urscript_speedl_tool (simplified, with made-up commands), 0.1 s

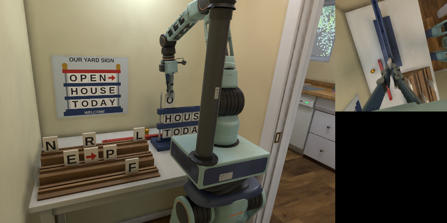R 28 261 1160, 10 99 4, 39 0 -92, 7. Base. Camera 572, 2 30 95, 100 -6 0

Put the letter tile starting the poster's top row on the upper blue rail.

speedl(in_tool([-0.015, 0.005, 0.009, 0.01, 0.00, -0.09]), a=5)
rq_move(255)
set_base([0.000, 0.000, 0.00])
